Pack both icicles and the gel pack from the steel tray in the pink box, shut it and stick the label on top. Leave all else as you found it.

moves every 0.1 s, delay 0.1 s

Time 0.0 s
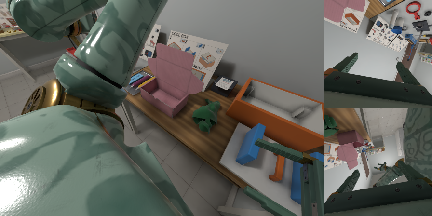C550 R548564269423521560439501421110e569604191 L439528384516529594401509514110e500492334 E554550

hold
R499497499e508493492 L499497499
R499489499e519479480 L498490499e501499502
R499480499501500499500e525465474 L498481498e502498503
R500500499500500500500 L500500499e500499499
Le495489495
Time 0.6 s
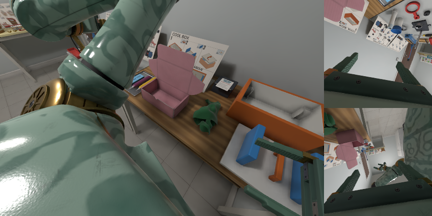C550 R549564269423522560439501421110e573603188 L440529385516530594401508514110e502496335 E554550

hold
hold
hold
L500499499
E488500
E462499
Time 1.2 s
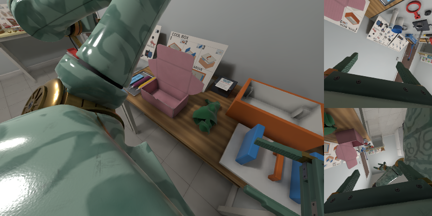C550 R548564269422521560439500421110e572603189 L439528384516529594401509514110e500493334 E554550

E428498
E397497
E379497
E378497
E396498
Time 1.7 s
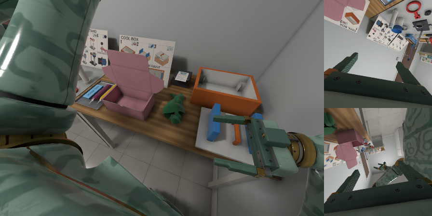C550 R529564287405521521478500402110e584603224 L381528345474529592405509471110e458493325 E529549

E429498
hold
hold
hold
hold
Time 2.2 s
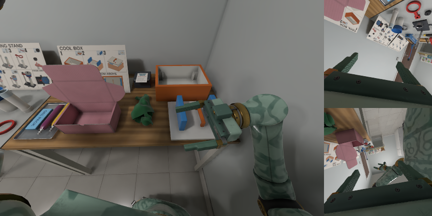C549 R511564293403521491509500400110e584603250 L353528303447529580418509443110e432494308 E512549

hold
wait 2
B501504502
B502513507
B503525514
B504536520
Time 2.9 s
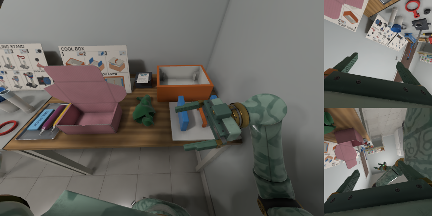C549 R511564293403520491509501400110e584603250 L353528302447529580419509443110e432494308 E511549

B506545525
B506552528
L499500500 B507557531
B507559532
R499499500 B507558532
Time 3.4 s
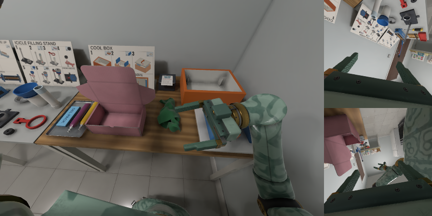C549 R511564293403521491509501400110e587603248 L353528302447529580419509443110e436494308 E511549

B506555530
B506549527
B505540522
B504529516
B502517510
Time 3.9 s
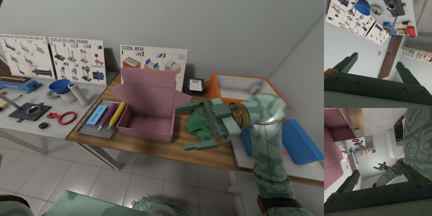C549 R511564293403521491510500400110e586603249 L353529303447529580418509443110e434493307 E511549

hold
hold
hold
hold
hold
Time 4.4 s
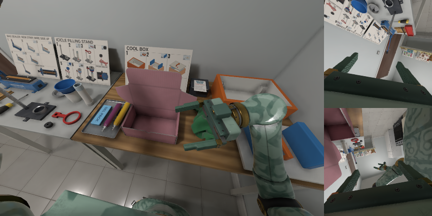C549 R511564293403521491509501400110e583603250 L353528302447529580418509443110e431494308 E511549

hold
hold
hold
hold
R500498499e506496500 L500498499
R500492499e521483499 L500492498e499500502
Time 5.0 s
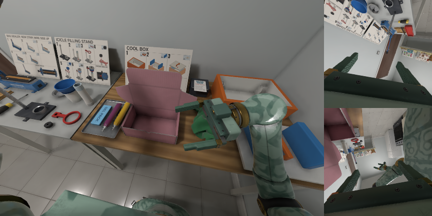C549 R511564293403521491509500400110e583603250 L353528302447529580418509443110e431494308 E511549

R500483498501500500500e532467498 L500483498501500500500e499498503
R500475498e533457498 L499476497e501494502
R500472499e528455500 L499472498e503493501
R500475500e521460499 L500475499e503494501
R501478500e516464497 L500478501e503495501
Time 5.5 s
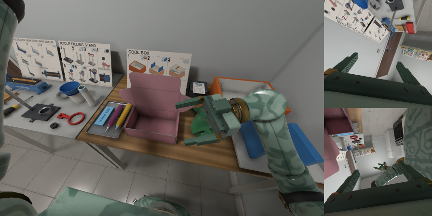C549 R511562296403521491510501400110e598594254 L353527305447529580419509443110e432499312 E511549

R501480500e513465496 L500480501e502496502
R500483500e512465495 L500483501e502498502
R500491501e511472495 L500491501499500500500e500504503
Re508485497 Le500507503
hold
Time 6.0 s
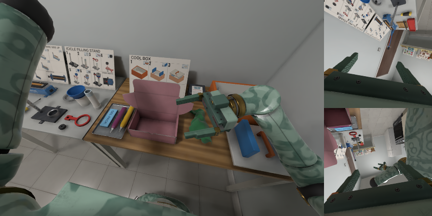C549 R513564301403521491510501400110e606587257 L354528311447529580418509443110e434509318 E511549

R500500500
hold
R500499499500500500460 L500499499501500500460
R502498499496501502460 L500499501497499502460
R505498499491501504460 L500499503490497505460
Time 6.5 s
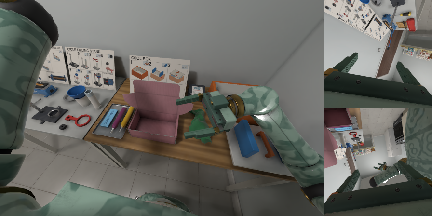C549 R513564301403521491509501400110e606587257 L354529311447529580419509443110e434510318 E511549

R509497500485503507470 L500498506483494508470
R512496501480504510500 L500498509478491511500
R514495502476505513500 L499499512475488515500
R516494503473506515500 L499501515474485519500e522586499
R518494505471507516500 L499504518476484523500
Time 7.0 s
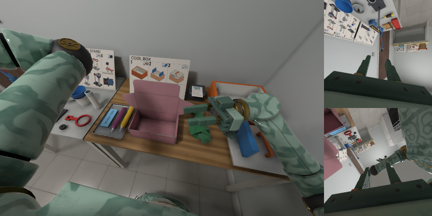C549 R518563302400504493505473404045e606591249 L354528314432542560428476435042e443534323 E511549

R519494507470507516500 L501507520478483526500
R519494510471507517500 L502511521482485529500
R519495512472508517500 L503515521485489532500
R519496513472508517500 L505518520487494535500e491585432
R519496514472508518500 L508520519489499536500
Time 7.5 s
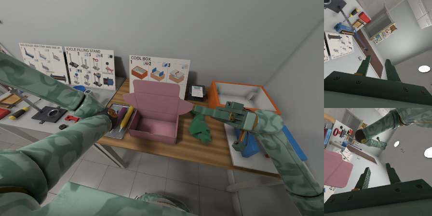C549 R527560305403478510508433426045e604598236 L354532324407523527465431437042e447584307 E511549

R520496517473509518500 L512521519490505536500
R520497519473509518500 L516520519490511535500
R521497519473510519500 L520520520489516533500
R522498520474510520500 L525520520488520531500e468518426
R523500521475510521500 L531522520487523528500
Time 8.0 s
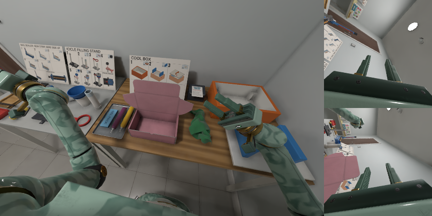C549 R538558315419460544528409469045e601602225 L362545336415465538516413454042e436612267 E511549

R524501521475511521500 L536524521485525526500
R525503520476511522500 L541527521483525524500
R526504520477511522500 L544530520482526522500
R527506520477511522500 L547535517481526520500e450480457
R527508518477512523500 L550540514479526520500e436469462
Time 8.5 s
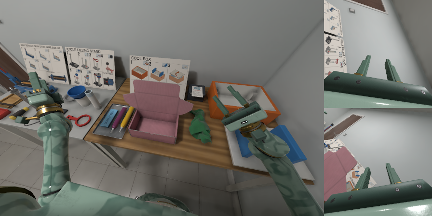C549 R552560327447460575560420501045e601602219 L382559346461452578537414466042e420612238 E511549

R527511516478513523500 L551545510478525520500e431458471
R527513514478513523500 L551548506477524520500e430450485
R527516512478513522500 L550550502476522520500e435446498
R527520510477513521500 L548553498476521521500e437439515
R526523506477514521500 L543554494477520523500
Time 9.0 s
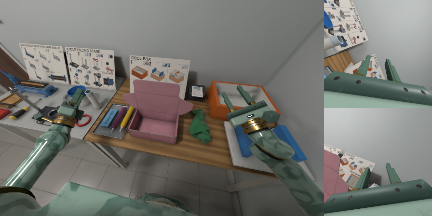C549 R566566335479480596589455510045e610596220 L408584350512484598555419481042e387591225 E511549

R525526503476514520500 L538556489477519524500
R522527500476514518500 L531552487478516525500
R520526496477513515500e501499510 L524546487481513525500
R517525493478512513500e501499510 L518542488484511525500
R516524490477511511500 L510536490486510526500
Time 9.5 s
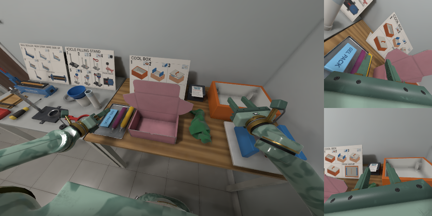C549 R579580336504519598599490498045e611594223 L426611345537532587581442487042e364556251 E511549

R515523487476510509500 L504531491487509527500
R511518488481507506500 L502523492490507521500
R507509492489504503500 L502512494494504513500
R504504496494502501500 L500505497497502507500
R502502497495501501500 L500503499498502505500e501497507
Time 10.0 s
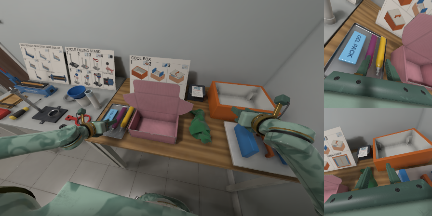C549 R585590331512550586599501485045e612593228 L429624341530560575595472484042e365553263 E511549

R502503496495501501500 L500503499498501505500
R502503496495501501500 L499502500499501505500e501495508
R503502496496501500500 L501503498498502505500e501494509
R503502496496501500500 L500501500499501505500e502492512
R503503497496501501500 L499502499499501505500e502493511
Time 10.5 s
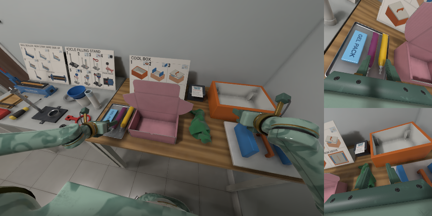C549 R586591328513558580598501483045e612592230 L429626341525565572597482482042e366551266 E511549

R502502497495501501500 L499502499499501505500e503493512
R502502496495501501500 L499503498498501505500e503493512
R502502495495501501500 L499502500498501505500e504491514
R503502495495500500500 L498502500498501506500e504489515
R503501495495500500500 L497501501499501507500e505490515
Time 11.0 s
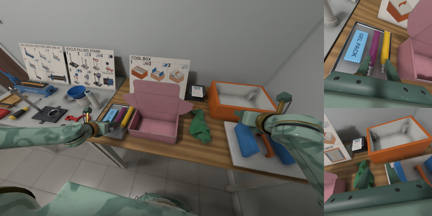C549 R588593326514565575598501481045e613591231 L428628341520569570598490481042e367547273 E511549

R503502495495500500500 L497501500499501507500e505491514
R502501496496501500500 L497501500499501506500e504493511
R502501497497501500500 L498500500
R500500499498500501500
L499500499500500501500
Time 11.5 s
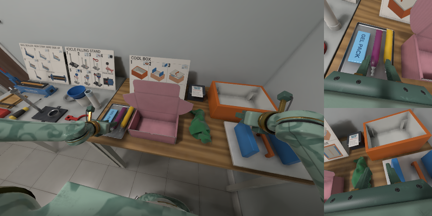C549 R589594324514570570598500480045e614590232 L427628341514572568598500480042e369543278 E511549

hold
hold
L501503508500499500500e506498512
L501508516e511496522
L501512523500498500500e516498528
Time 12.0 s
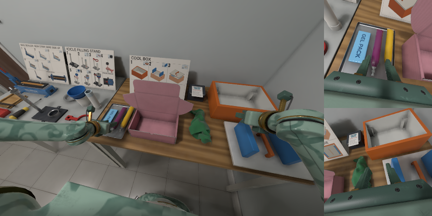C549 R589594325514571569598500480045e615589233 L427629342513572568598501480042e370543280 E511549

L500515525e517498528
R500499499 L501515522
L501513517500499500500
L502512513
L502512511
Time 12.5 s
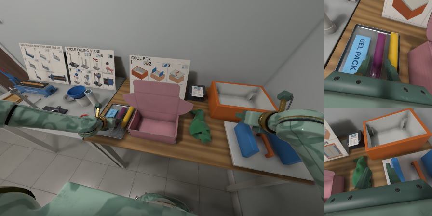C549 R589594324514571569598500480045e615589233 L428635353512572569598500482042e378543293 E511549

L502512511
L501510510
L501506505
hold
hold
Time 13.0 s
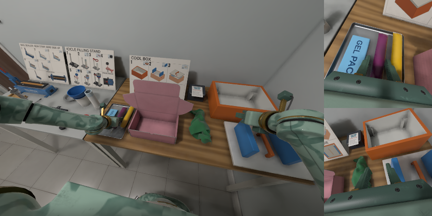C549 R589594324514571569598500480045e615589233 L429642359512572569598500483042e383546298 E511549

hold
hold
hold
L499499500
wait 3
L500499499500500500460
L500499499500500500460
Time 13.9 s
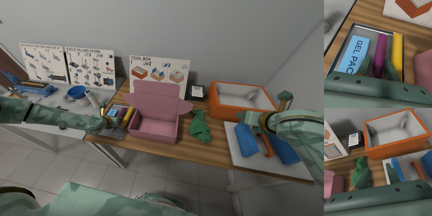C549 R589594324514571569598500480045e615589233 L429642359512572569598500483042e383546297 E511549

L500500500500500500462
hold
L500500500
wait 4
L500489498501500500500
L500478494502500499500
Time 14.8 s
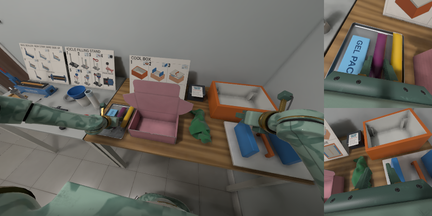C549 R589594324514571569598500480045e615589233 L429641359512572569598500483032e383546297 E511549

L502469483506499498500e479495475
L505468470509498497500e476507465
L508471460511497497500e477513462
L511474457512498496500e483513467
L519475462511506496500
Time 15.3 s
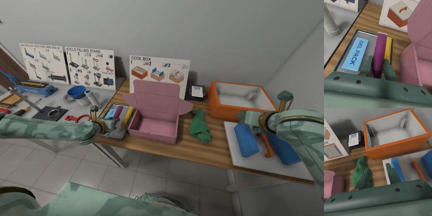C549 R589594324514571569598500480045e615589233 L430628347512564576599499485032e373546284 E511549

L527476471509514497500
L529480481507520498500
L529484489505522499500
L527486494503522500500
L527487496502522501500
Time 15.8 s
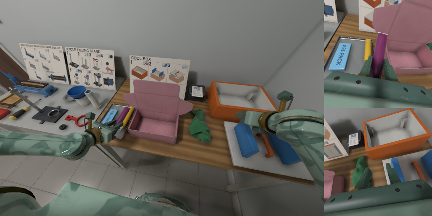C549 R589594324514571569598500480045e615589233 L444617334537551578591499458032e368546275 E511549

L525488499501523501500
L524490500501523501500
L524490501501523501500
L524490501501522501500
L523490501501522502500
